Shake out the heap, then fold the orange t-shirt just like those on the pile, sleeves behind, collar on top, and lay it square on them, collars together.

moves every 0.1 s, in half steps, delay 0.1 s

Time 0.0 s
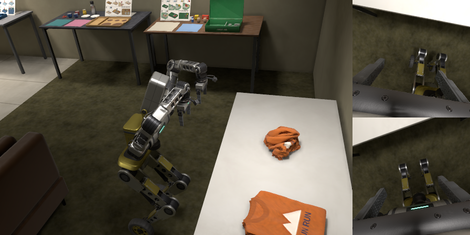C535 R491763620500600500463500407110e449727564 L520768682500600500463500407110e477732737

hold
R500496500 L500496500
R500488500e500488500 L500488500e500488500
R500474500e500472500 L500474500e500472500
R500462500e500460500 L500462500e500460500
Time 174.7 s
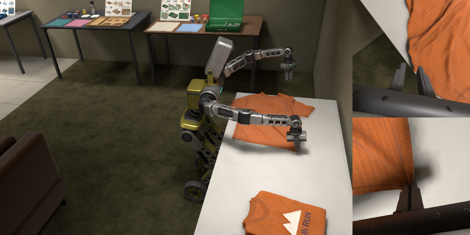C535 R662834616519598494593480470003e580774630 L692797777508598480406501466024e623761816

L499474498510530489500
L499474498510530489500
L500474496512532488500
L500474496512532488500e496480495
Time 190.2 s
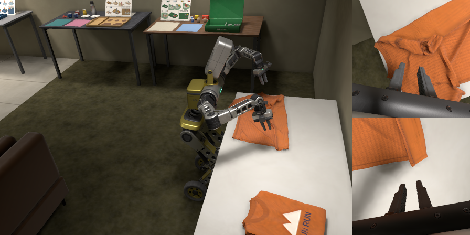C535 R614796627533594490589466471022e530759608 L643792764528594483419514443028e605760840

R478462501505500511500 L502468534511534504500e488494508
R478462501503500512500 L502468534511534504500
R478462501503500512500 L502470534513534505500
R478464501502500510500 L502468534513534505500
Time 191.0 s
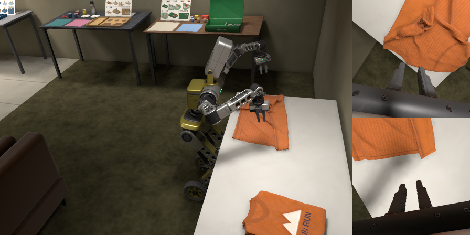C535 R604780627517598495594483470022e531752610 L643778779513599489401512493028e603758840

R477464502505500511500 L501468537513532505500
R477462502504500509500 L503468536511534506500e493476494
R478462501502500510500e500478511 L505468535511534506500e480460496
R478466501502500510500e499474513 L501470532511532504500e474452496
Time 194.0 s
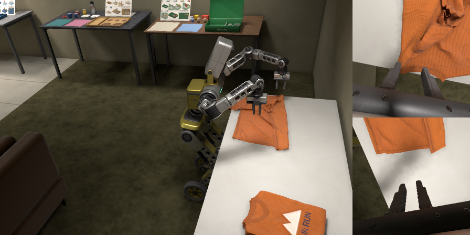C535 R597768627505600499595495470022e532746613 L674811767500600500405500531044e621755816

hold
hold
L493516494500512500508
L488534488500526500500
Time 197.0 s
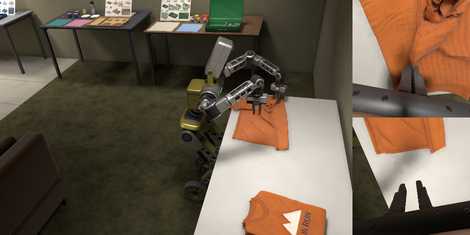C535 R597768627505600499595495470022e532746613 L670833762500600500421500562004e624763816

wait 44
L512484501499494498500
L522466505498490496500
L527460506498488496500
L527460506497486497500
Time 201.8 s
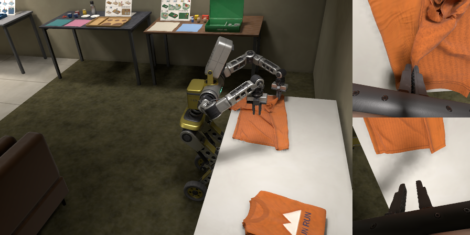C535 R597768627505600499595495470022e532746613 L673829763502600499418502558004e624762815

L528460503497486497500
L528464505498486496500
L543482503498484495500
L557500500496484491500e512500473
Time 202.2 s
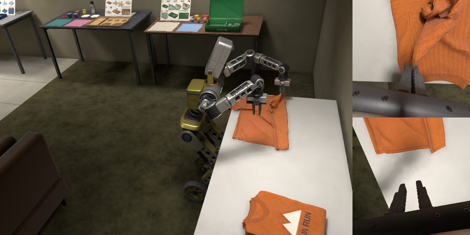C535 R597768627505600499595495470022e532746613 L679821763504600498413505549003e625760813

L563510498498484490500
L565508497498482490500
L565510499497482493500
L560510501497484493500
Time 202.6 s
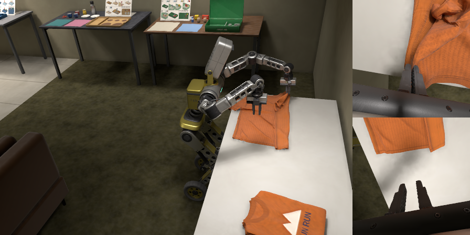C535 R597768627505600499595495470022e532746613 L693822763511599496408512537003e628763805

L537506499498490495500
hold
hold
hold
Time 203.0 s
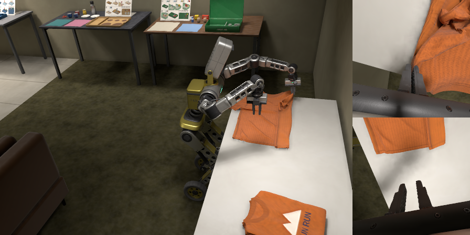C535 R597768627505600499595495470022e532746613 L699823763514599496406514531003e629765802

L501500502
hold
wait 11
L496498502499500498500
L481496511499500494500
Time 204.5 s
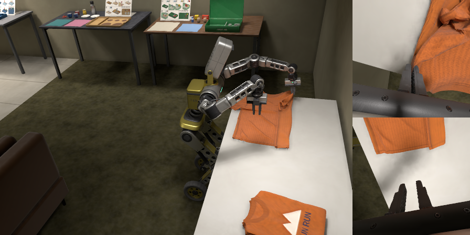C535 R597768627505600499595495470022e532746613 L699823763514599496406515531003e629764802

L463494519498500490500
L458500519495500489500e469482571
L461508515494500487500
L463512515496500486500
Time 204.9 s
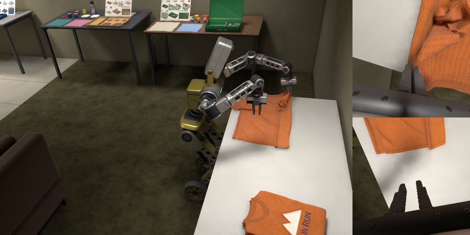C535 R597768628505600499595495470022e532746613 L692823767522597493407523531003e623761817

L463514515497500488500
L468518512497500488500
L471526509495500489500
L471530509495500489500
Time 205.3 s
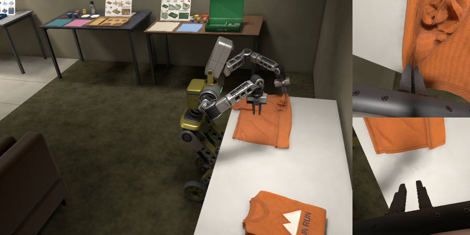C535 R597768627505600499595495469022e532746613 L685827769531595491410532530003e618763827

L474528510495500489500
L483516506
L494506501499500498500
hold
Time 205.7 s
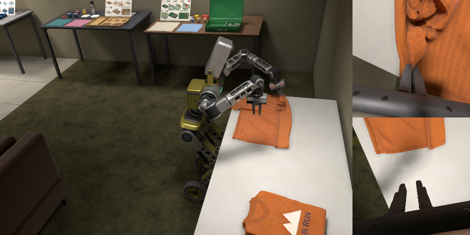C535 R597768628505600499595495470022e532746613 L680831771537592488412539529003e615765831

hold
hold
L500500500500500500521
hold
hold
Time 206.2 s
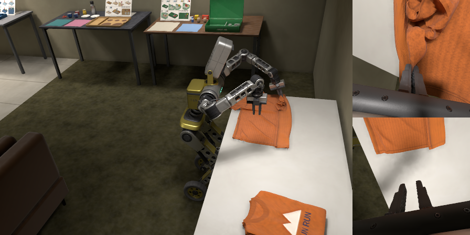C535 R597768627505600499595495470022e532746613 L680831771537592488412539529024e615765831

hold
hold
hold
L497486503502500504500
L491462509503500507500e494480501
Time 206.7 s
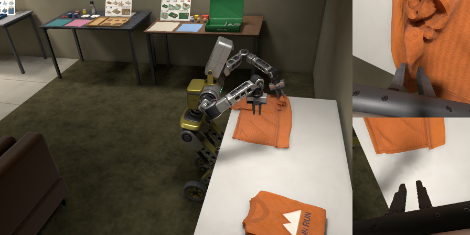C535 R597768628505600499595495470022e532746613 L680830771536593488412538529024e615765831

L485442511505500511500
L481438511504500514500
L480440500505500515500
L477444484507500521500
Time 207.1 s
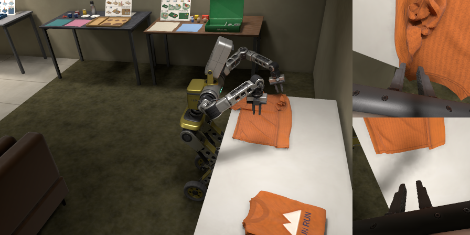C535 R597768628505600499595495470022e532746613 L676818773527596491409529530024e613760831

L473446470509500525500
L474446466509500525500e519462450
L474446466507500525500e518462448
L474446466507500525500
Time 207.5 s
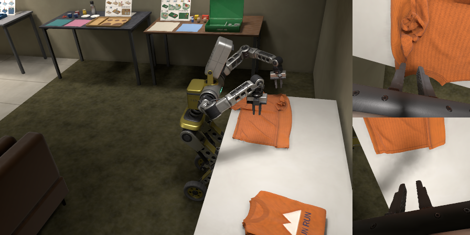C535 R597768627505600499595495470022e532746613 L670806766509600497405509531024e617752821

L480460474506500519500
L490482487504500509500
hold
hold
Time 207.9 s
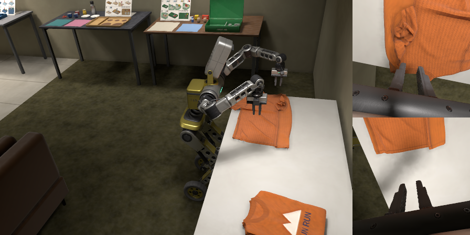C535 R597768628505600499595495470022e532746613 L667800762500600500405500531024e619750816

hold
hold
hold
L501502502
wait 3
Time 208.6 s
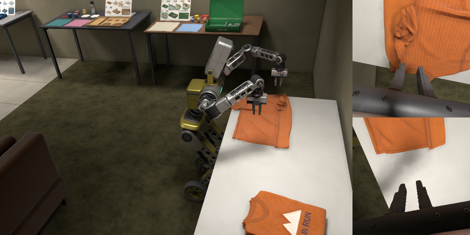C535 R597768627505600499595495470022e531746613 L668801763500600500405500531024e619750816

L510518474500500500522
L519538450
L523546439
L521544440
